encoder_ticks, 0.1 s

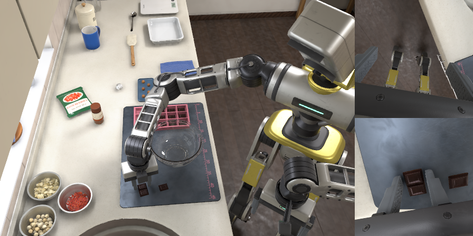R joints 59 58 -58 84 -106 93 -31, 478 -381 21, 0 0 -100, -78 62 0, 37. L joints 109 20 -91 83 -73 97 -116, 463 55 228, 0 0 -100, 0 -100 0, 110. Torso joints 399. Base. Camera 913 60 1011, -56 -38 -73, -56 83 0
2716,2709,1386,3004,837,3103,1699,37,3288,2273,1008,2993,1220,3153,731,110,399,0,0,2048

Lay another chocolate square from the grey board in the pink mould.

2712,2707,1385,3000,835,3096,1697,37,3288,2273,1008,2993,1220,3153,731,110,399,0,0,2048
